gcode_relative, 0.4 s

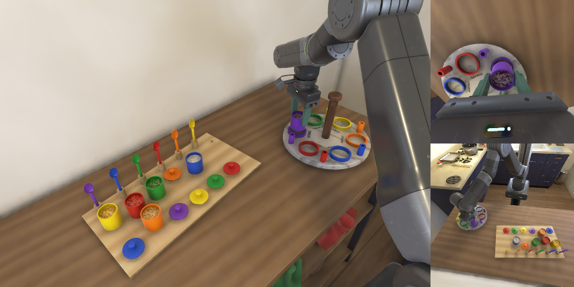R 628 -300 83, 0 0 -100, 98 -17 0, 52. Base. Camera 99 313 631, 68 -36 -64, -52 -85 -7

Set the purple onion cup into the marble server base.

G91 G1 X0.1 Y1.1 Z-1.4 A0.0 B0.0 C0.0 S49.4
